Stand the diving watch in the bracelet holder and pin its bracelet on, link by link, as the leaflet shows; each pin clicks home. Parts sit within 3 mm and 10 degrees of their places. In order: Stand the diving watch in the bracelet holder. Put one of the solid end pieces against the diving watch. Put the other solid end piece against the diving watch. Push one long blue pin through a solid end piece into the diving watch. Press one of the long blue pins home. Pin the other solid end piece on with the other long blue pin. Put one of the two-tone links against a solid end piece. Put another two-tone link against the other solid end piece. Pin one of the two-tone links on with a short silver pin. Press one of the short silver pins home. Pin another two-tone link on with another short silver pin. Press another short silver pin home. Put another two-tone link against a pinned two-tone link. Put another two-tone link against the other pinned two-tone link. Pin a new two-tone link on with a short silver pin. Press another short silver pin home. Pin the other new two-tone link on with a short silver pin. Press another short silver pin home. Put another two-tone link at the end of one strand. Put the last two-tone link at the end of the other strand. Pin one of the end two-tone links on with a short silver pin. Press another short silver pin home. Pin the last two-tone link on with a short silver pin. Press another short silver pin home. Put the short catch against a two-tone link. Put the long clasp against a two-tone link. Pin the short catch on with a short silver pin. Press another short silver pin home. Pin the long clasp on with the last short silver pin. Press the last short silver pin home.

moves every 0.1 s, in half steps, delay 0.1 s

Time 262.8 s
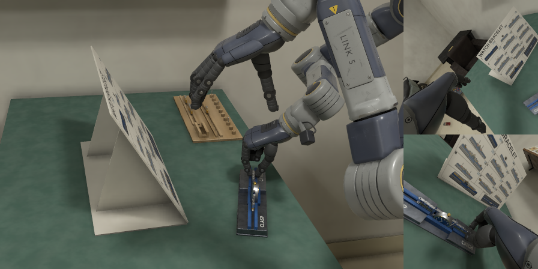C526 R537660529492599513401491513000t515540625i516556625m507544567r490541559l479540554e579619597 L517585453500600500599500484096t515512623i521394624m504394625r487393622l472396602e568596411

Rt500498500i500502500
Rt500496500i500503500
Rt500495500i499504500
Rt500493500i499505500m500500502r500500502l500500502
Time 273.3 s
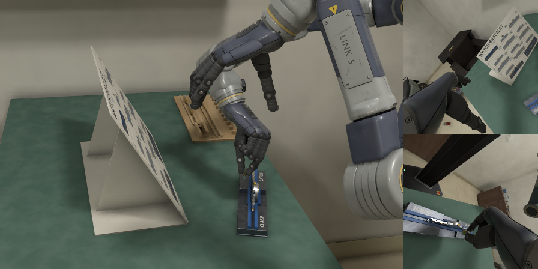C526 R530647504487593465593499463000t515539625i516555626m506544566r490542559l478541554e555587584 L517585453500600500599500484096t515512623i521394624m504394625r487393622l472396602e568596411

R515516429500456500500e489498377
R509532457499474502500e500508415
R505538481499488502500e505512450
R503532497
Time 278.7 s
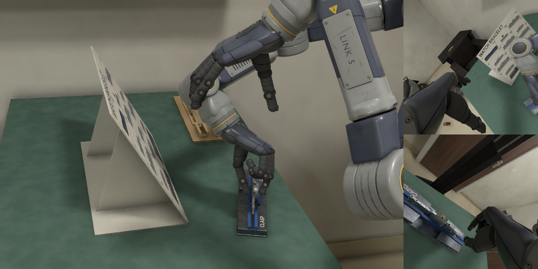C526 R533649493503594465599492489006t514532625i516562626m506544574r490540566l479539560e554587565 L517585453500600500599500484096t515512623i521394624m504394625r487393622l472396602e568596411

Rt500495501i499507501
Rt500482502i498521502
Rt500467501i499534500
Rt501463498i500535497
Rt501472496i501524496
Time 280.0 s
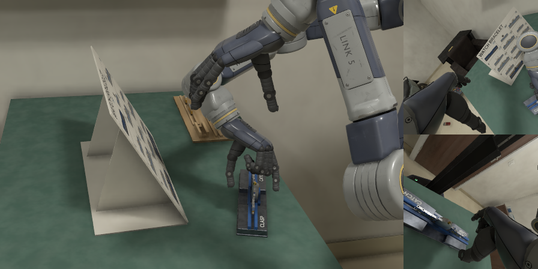C526 R532649500499594467597493476050t515504623i515595626m506544574r490540566l479539560e554588574 L517585453500600500599500484096t515512623i521394624m504394625r487393622l472396602e568596411

R498500576506534500500t500510486i500489486e521504592
R498502576504534499500t501512490i501490486e526504588
R498500576505534497500t501511496i501490490e532504581
R498500576507534498500t501510498i501490495e536502576
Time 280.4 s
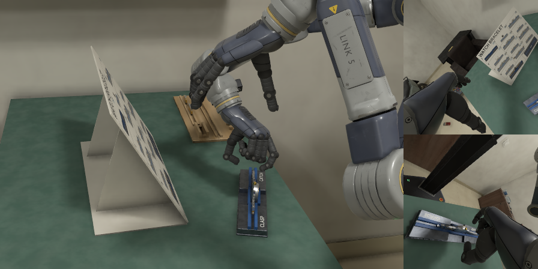C526 R531650517491596472588494452027t516518607i516578610m506544574r490540566l479539560e559588595 L517584453500600500599500484096t515512623i521394624m504394625r487393622l472396602e568596411

R498502576507534498500t501510500i501491499e539498572
R498502578505534497500t501506500i502488500e540498567
R496502578505534497500i501489500e542498561
R496502576505534497500t500504500i500495500e543500555
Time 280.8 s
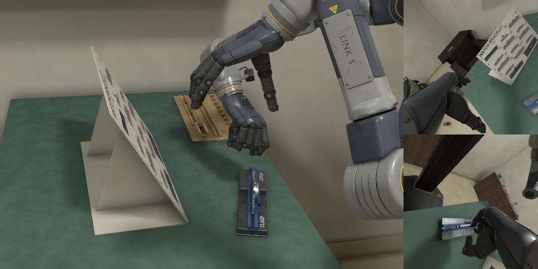C526 R530650534487597479572495431010t518529607i518565608m506544574r490540566l479539560e567588611 L517584453500600500599500484096t515512623i521394624m504394625r487393622l472396602e568596411

R498500576505534495500t500501500i500499500e546494554
R498500576505534495500t500497499i501497499m500500498r500500499l500500499e543494547
R496502576505534497500t500498500i500498500m499500500r500500501l501500500e546496543
R494502575503534497500t500499500i500499500e545496539
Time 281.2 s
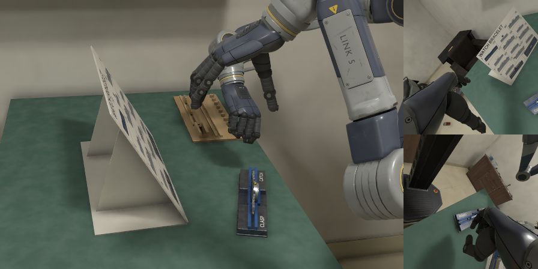C526 R529651553485598488548496413007t518529606i518560607m506544573r490540565l479539559e580587626 L517584453500600500599500484096t515512623i521394624m504394625r487393622l472396602e568596411

R496502576503534495500t500503499i500499499m500500499r500500499l500500499e543496534
R496502576503534495500t500503500i500499500m500500501r499500500l499500500e543494532
R496500576503534495500t500502499i500497499m500500499r500500499l500500499e542494528
R496500576503534495500t500502501i500500501m500500501r500500501l500500501e541494525
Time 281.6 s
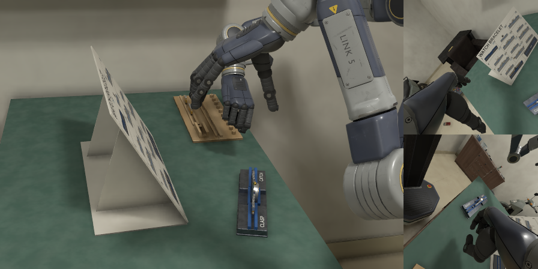C526 R527651570487599494524497403004t518532606i518559607m506543574r490540565l478539559e590586633 L517584453500600500599500484096t515512623i521394624m504394625r487393622l472396602e568596411

R496502576503534495500t500502499i500499499r501500500l501500500e539492523
R494502575502534494500t500501500i500501500r500500501l500500501
R494502575502534494500t500501500i500501500
R494502575502534494500
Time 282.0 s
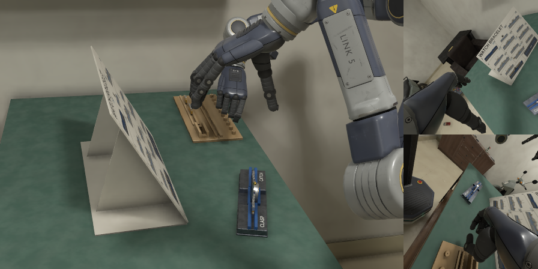C526 R526652586490600498498498400003t518534606i518560607m506543574r490540566l478539560e599585638 L517584453500600500599500484096t515512623i521394624m504394625r487393622l472396602e568596411

R494502575502536494500e530494512
R497502574502534494500e524490511
R497506574502532494500e521496508
R495514565501528496500e515502504
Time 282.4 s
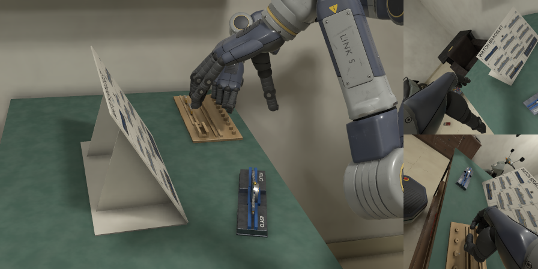C526 R525653603495600501472499404003t518534606i518560608m506543574r490540566l478539560e605584640 L517584453500600500599500484096t515512623i521394624m504394625r487393622l472396602e568596411

R497524551501524496500
R501526529501514498500
R502524509
hold
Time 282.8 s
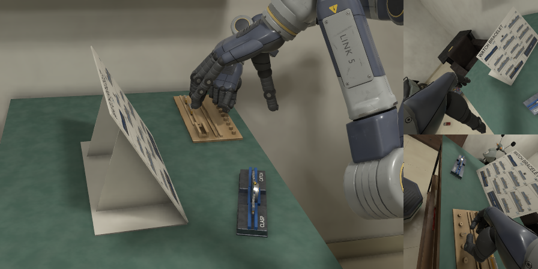C526 R524659610497600501461500408003t518534606i518560608m506543574r490540566l478539560e607587640 L517584453500600500599500484096t515512623i521394624m504394625r487393622l472396602e568596411

R501504498
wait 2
R502498499
hold
R501502498
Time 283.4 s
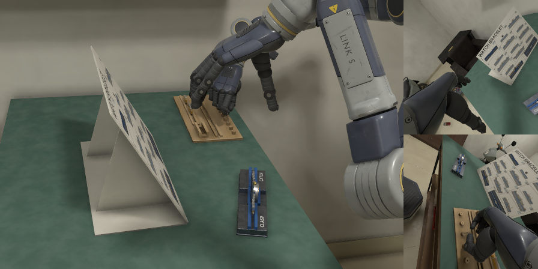C526 R524659610497600501462500408003t518534606i518560608m506543574r490540566l478539560e607587640 L517584453500600500599500484096t515512623i521394624m504394625r487393622l472396602e568596411

R499510496
R500518494
R501518496
R500512500
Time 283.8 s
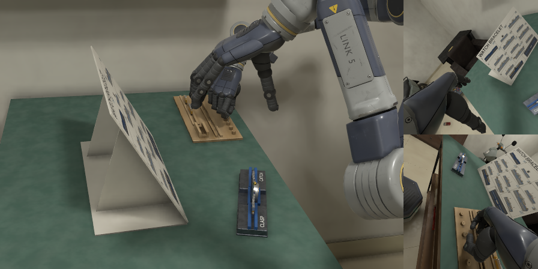C526 R524662609497600501462500408003t518534606i518560608m506543574r490540566l478539560e606589639 L517584453500600500599500484096t515512623i521394624m504394625r487393622l472396602e568596411

R502506501
R502500499
hold
Rt500504500i500495500
hold
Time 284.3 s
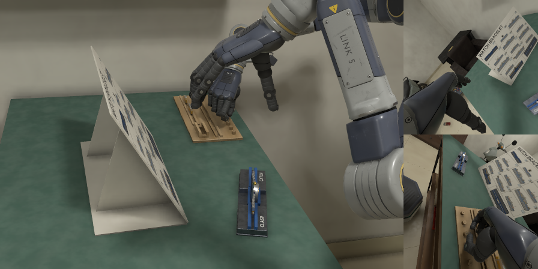C526 R524663609497600501462500408003t518534606i518560608m506543574r490540566l478539560e606590638 L517584453500600500599500484096t515512623i521394624m504394625r487393622l472396602e568596411

hold
Rt500502500i501495500
Ri501495500
Rt500502500
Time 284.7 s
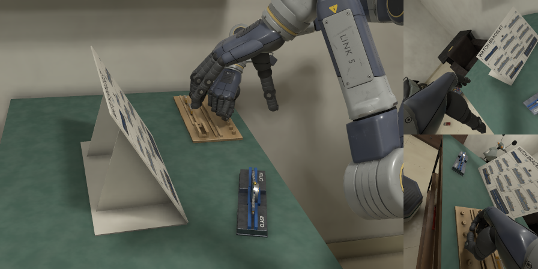C526 R524663609497600501462500408000t518538606i519555608m506543574r490540566l478539560e606590638 L517584453500600500599500484096t515512623i521394624m504394625r487393622l472396602e568596411

Rt500503500
Rt500500499i500499499
Rt500502498i500496498m500500499r500500498l501500498
Rt500502498m500500497r500500497l501500497
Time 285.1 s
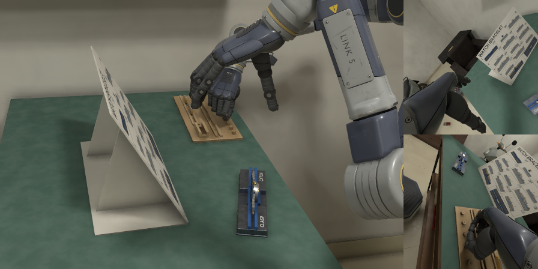C526 R524663609497600501462500408000t518539607i519552608m506543574r490540566l478539560e606590638 L517584453500600500599500484096t515512623i521394624m504394625r487393622l472396602e568596411

Rt501503498i501496498
Rt501504498m500500497r500500497l500500498
Rm500500497l500501498
Rt500504498r500501498
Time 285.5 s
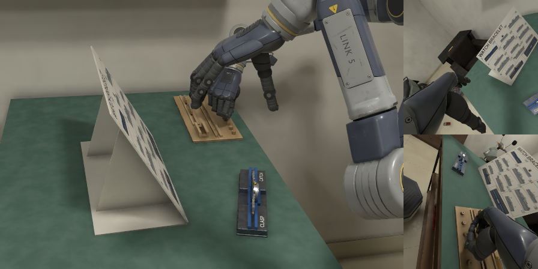C526 R524663609497600501462500408000t518538606i520551608m506543571r490540563l479539557e606590638 L517584453500600500599500484096t515512623i521394624m504394625r487393622l472396602e568596411

Rr500501498l500501498
hold
hold
R502500499
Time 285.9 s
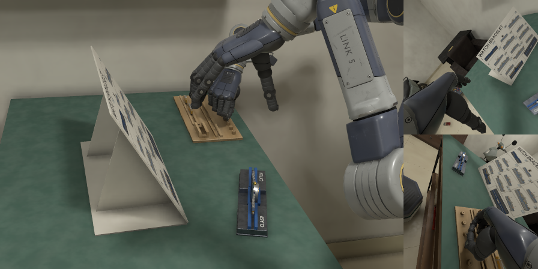C526 R524663609497600501462500408000t518538606i520551608m506543569r490541560l479540555e606590638 L517584453500600500599500484096t515512623i521394624m504394625r487393622l472396602e568596411

hold
hold
hold
R501492498
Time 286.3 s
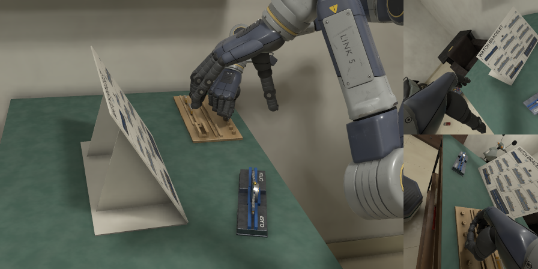C526 R524663609497600501462500408000t518538606i520551608m506543569r490541560l479540554e606590638 L517584453500600500599500484096t515512623i521394624m504394625r487393622l472396602e568596411

R501482498e497486503
R502472501e498480506
R502466499e500480506
R503456488500504500500e504478507
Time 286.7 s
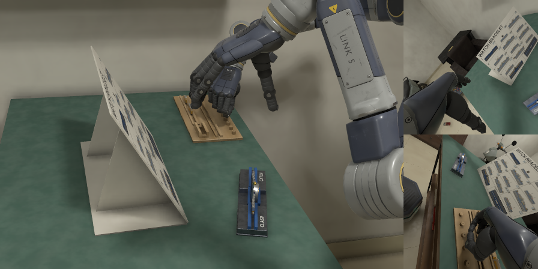C526 R524659609497600501462500408000t518538606i520551608m506543569r490541560l479540554e606586640 L517584453500600500599500484096t515512623i521394624m504394625r487393622l472396602e568596411

R505448474500508500500e508468510
R509454444500514500500
R511468418500520500500
R514482402500524500500e495472503
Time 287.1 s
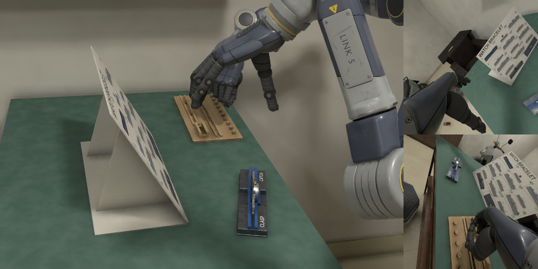C526 R525651603497600502456500410000t518538606i520551608m506543569r490541560l479540554e608581641 L517584453500600500599500484096t515512623i521394624m504394625r487393622l472396602e568596411

R513490396498526499500e483458502
R514496394500528500500
R514498394500528500500
R515498398498526501500e438452477
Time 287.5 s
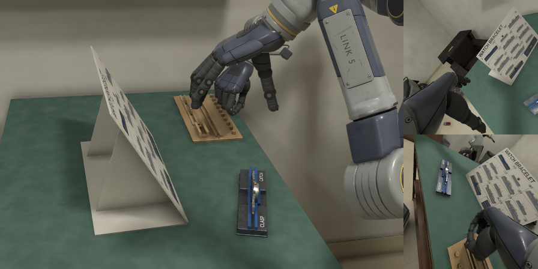C526 R527648578498600503438501422000t518538606i520551608m506543569r490541560l479540554e600569640 L517584453500600500599500484096t515512623i521394624m504394625r487393622l472396602e567596411

R517498405498524501500e447496480
R517498405498524499500e458550479
R514498400500528500500e452578471
R511496397499530502500e440576455
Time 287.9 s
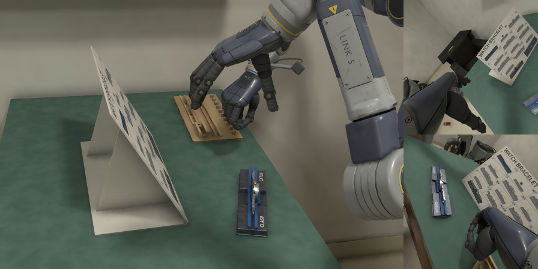C526 R530648559498600503427501432000t518539606i520551608m506543569r490541560l479540554e592571637 L517584453500600500599500484096t515512623i521394624m504394625r487393622l472396602e567596411

R511496395499530502500
R511498404500526500500
R512498416500522500500
R508498438499518502500
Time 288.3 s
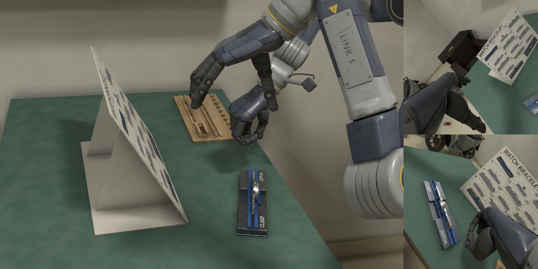C526 R533648535499600503413501450000t517539606i520551608m506543569r490541560l479540554e576589621 L517585453500600500599500484096t515512623i521394624m504394625r487393622l472396602e568596411

R506498462499512502500
R505498483e483502479
R503500495
hold
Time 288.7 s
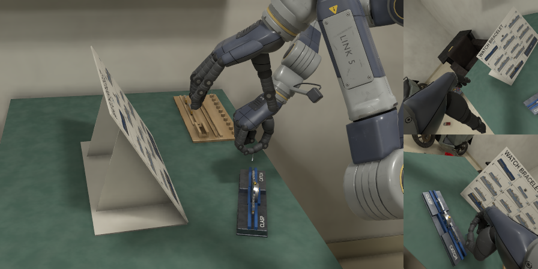C526 R534647527499600503410500457000t517539606i520551608m506543569r490541560l479540554e572591616 L517585453500600500599500484096t515512623i521394624m504394625r487393622l472396602e568596411

hold
hold
hold
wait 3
R503510503
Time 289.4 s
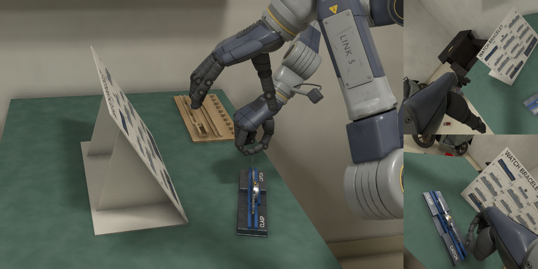C526 R534648527499600503410500457000t517539606i520551608m506543569r490541560l479540554e571591615 L517584453500600500599500484096t515512623i521394624m504394625r487393622l472396602e568596411

R506520502
R508526500
R506528500
R504524501
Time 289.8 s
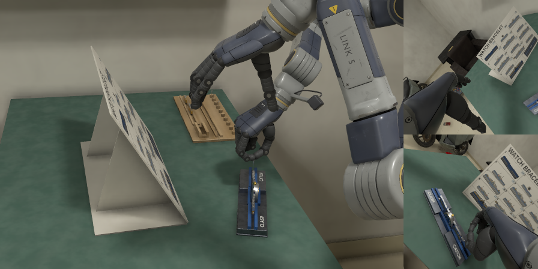C526 R535653527499600503410500457000t517539606i520551608m506543569r490541560l479540554e573594615 L517584453500600500599500484096t515512623i521394624m504394625r487393622l472396602e568596411

R504516501
R504512501
R502510501t502504498m500500499
hold
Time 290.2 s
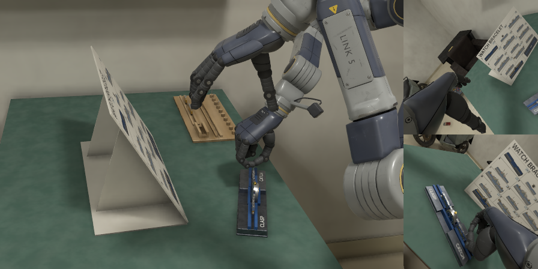C526 R535656527498600503410500457000t518539606i520551608m506543568r490541560l479540554e574596615 L517584453500600500599500484096t515512623i521394624m504394625r487393622l472396602e568596411

hold
hold
R503506503
R503516505e502500501
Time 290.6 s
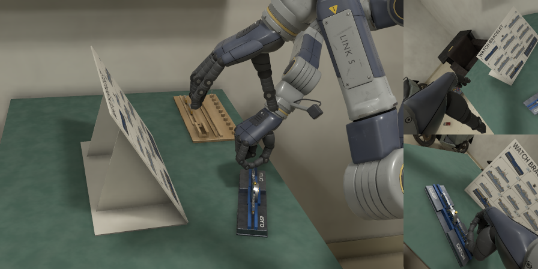C526 R535657527499600503410500457000t518539606i520551608m506543568r490541560l479540554e574597615 L517584453500600500599500484096t515512623i521394624m504394625r487393622l472396602e568596411

R503518505
R503520505
R501520502
R501518502
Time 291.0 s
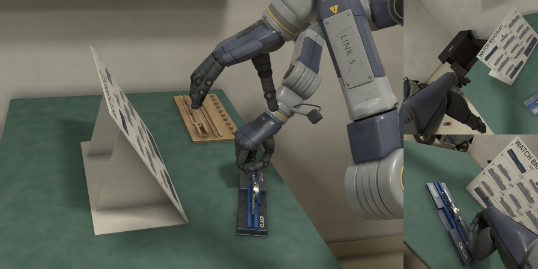C526 R535660527498600502410499457000t518539605i520551607m506543568r490541560l479540554e574597615 L517584453500600500599500484096t515512623i521394624m504394625r487393622l472396602e568596411

R501512502
R501500502t501503499i500497499
Rt500501500i500499500
Rt500499500i500501500
